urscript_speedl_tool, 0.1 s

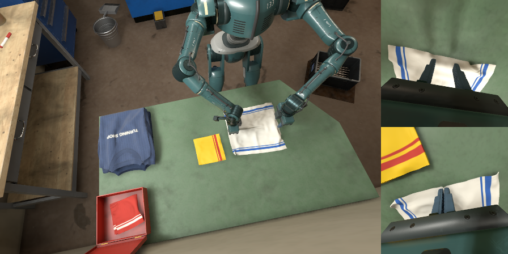R 140 1025 401, 0 100 -1, -9 1 100, 2. L 401 1002 433, 0 100 0, 9 0 -100, 41. Base. Camera 1843, -7 92 38, 100 8 0

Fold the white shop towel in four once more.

speedl(in_tool([0.000, 0.000, 0.000, 0.00, 0.00, 0.00]), a=5) # right
rq_move(255) # right
speedl(in_tool([-0.006, 0.001, 0.050, 0.00, 0.00, 0.00]), a=5) # left
rq_move(160) # left
set_base([0.000, 0.000, 0.00])
